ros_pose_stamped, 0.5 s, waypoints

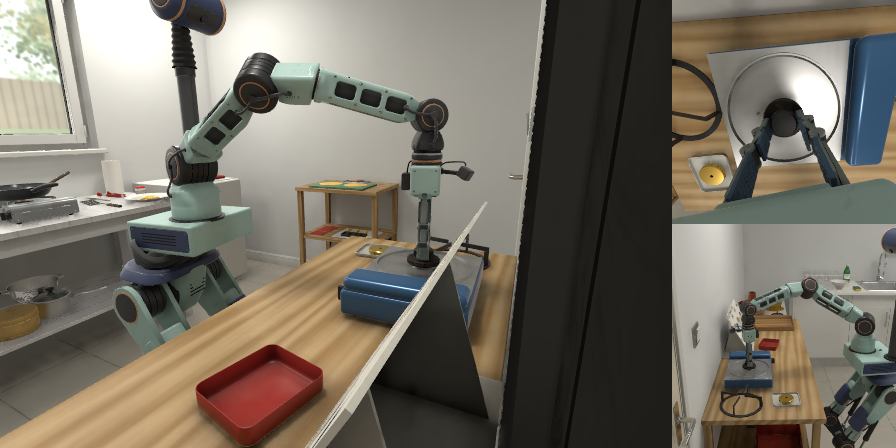R 655 4 108, 1 0 -100, 8 -100 0, 42. Base. Camera 753 -789 354, -35 91 -24, 93 36 -2
pose: {position: {x: 0.6551, y: 0.0042, z: 0.1083}, orientation: {x: -0.999, y: -0.041, z: -0.003, w: 0.000}}
gripper: {position: 0.0424}
base: {forward: 0.0000, left: 0.0000, turn_left: 0.000}

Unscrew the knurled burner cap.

pose: {position: {x: 0.6562, y: 0.0047, z: 0.1090}, orientation: {x: -1.000, y: 0.017, z: -0.003, w: 0.000}}
gripper: {position: 0.0546}
